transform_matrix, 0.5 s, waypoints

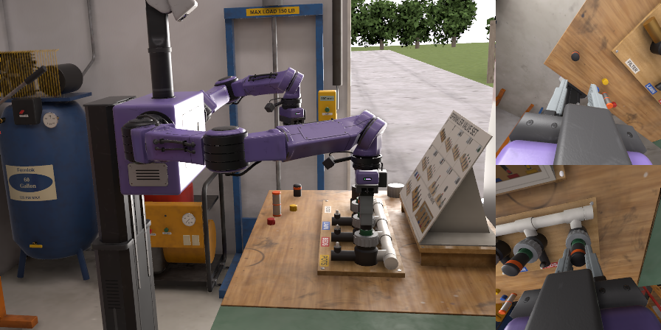R 606 -252 119, 0 0 -100, 0 -100 0, 27. L 389 309 187, 0 0 -100, 50 -87 0, 41. Base. Camera 535 -1516 553, -16 96 -23, 99 15 -4
right matrix: 1.000 0.000 0.001 0.606 0.000 -1.000 0.001 -0.252 0.001 -0.001 -1.000 0.119; gripper: 0.027
left matrix: 0.865 0.501 -0.003 0.389 0.501 -0.865 0.003 0.309 -0.001 -0.004 -1.000 0.187; gripper: 0.041
base: 0.000 0.000 0.000

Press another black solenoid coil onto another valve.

right matrix: 1.000 0.001 -0.002 0.606 0.001 -1.000 0.004 -0.252 -0.002 -0.004 -1.000 0.119; gripper: 0.039
left matrix: 0.865 0.501 -0.003 0.391 0.501 -0.865 0.003 0.310 -0.002 -0.004 -1.000 0.185
